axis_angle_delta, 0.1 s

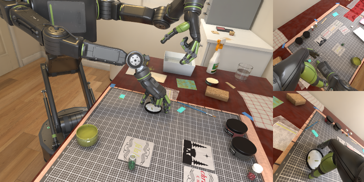R 559 230 20, 0 1 -100, 79 61 0, 92, tips 15 -8 124, 23 97 127, 6 101 125, -10 40 66, -22 39 60. L 584 249 276, -25 -55 -79, -85 -27 46, 88, tips 15 4 124, 24 -99 125, 6 -98 125, -10 -40 66, -21 -39 59. Camera 1027 -185 479, -70 47 -54, 50 86 10

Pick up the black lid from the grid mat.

right position: 0.0 0.0 -0.4; gripper: 9.2; thumb: 0.0 0.0 0.0; index: 0.0 0.5 -0.2; middle: 0.0 0.0 0.0; ring: 0.0 0.0 0.0; little: 0.0 0.0 -0.1
left gripper: 8.7; thumb: 0.0 -0.1 0.0; index: 0.0 0.0 0.0; middle: 0.0 0.0 0.0; ring: 0.0 0.0 0.0; little: 0.0 0.0 0.0
